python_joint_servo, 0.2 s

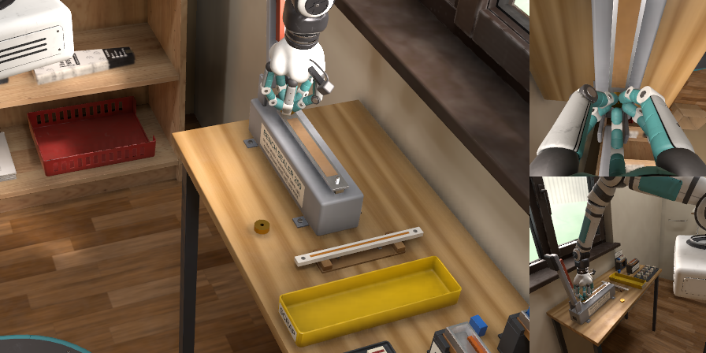R joints 8 62 90 16 28 -140, 619 -46 116, 3 13 -99, -46 88 10, 14, tips 0 -13 142, 14 -3 144, 9 12 144, -11 12 145, -16 -8 146. Torso joints 857. Base. Camera -294 -1063 1051, 50 59 -63, 80 -60 7
arm.servo_j([0.141, 1.086, 1.565, 0.281, 0.493, -2.439])
arm.gripper.move(0.014)
arm.move_thumb(0.000, -0.013, 0.142)
arm.move_index(0.014, -0.003, 0.144)
arm.move_middle(0.009, 0.012, 0.144)
arm.move_ring(-0.011, 0.012, 0.145)
arm.move_little(-0.016, -0.008, 0.146)
torso.move(0.857)
base.move(0.000, 0.000, 0.000)

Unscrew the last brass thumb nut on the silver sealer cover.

arm.servo_j([0.141, 1.091, 1.566, 0.305, 0.485, -2.845])
arm.gripper.move(0.015)
arm.move_thumb(0.000, -0.020, 0.145)
arm.move_index(0.017, -0.006, 0.144)
arm.move_middle(0.011, 0.015, 0.144)
arm.move_ring(-0.011, 0.014, 0.144)
arm.move_little(-0.017, -0.005, 0.144)
